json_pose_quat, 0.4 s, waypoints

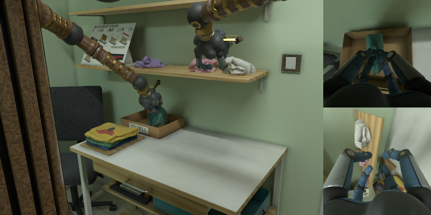R 683 -203 478, 77 17 -61, -57 61 -56, 49, tips 0 -34 179, 35 0 179, 0 34 179, -35 0 179. L 911 314 136, 68 18 -71, 53 -80 30, 3, tips 0 10 182, 12 -2 181, 2 -12 180, -11 2 180. Base. Camera -357 -725 617, 76 59 -28, 61 -79 -4
{"right": {"position": [0.683, -0.203, 0.478], "rotation": [0.423, -0.427, 0.790, -0.123], "gripper": 0.049, "thumb": [0.000, -0.034, 0.179], "index": [0.035, 0.000, 0.179], "middle": [0.000, 0.034, 0.179], "ring": [-0.035, 0.000, 0.179]}, "left": {"position": [0.911, 0.314, 0.136], "rotation": [0.034, 0.869, 0.317, 0.377], "gripper": 0.003, "thumb": [0.000, 0.010, 0.182], "index": [0.012, -0.002, 0.181], "middle": [0.002, -0.012, 0.180], "ring": [-0.011, 0.002, 0.180]}, "base": [0.000, 0.000, 0.000]}

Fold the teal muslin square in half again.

{"right": {"position": [0.683, -0.204, 0.478], "rotation": [0.422, -0.426, 0.790, -0.124], "index": [0.034, 0.000, 0.179], "middle": [0.000, 0.035, 0.179], "ring": [-0.034, 0.000, 0.179]}, "left": {"position": [0.901, 0.310, 0.160], "rotation": [0.126, 0.855, 0.331, 0.379], "gripper": 0.000, "thumb": [0.000, -0.021, 0.161], "index": [-0.029, 0.000, 0.151], "middle": [0.000, 0.025, 0.152], "ring": [0.027, 0.000, 0.151]}}
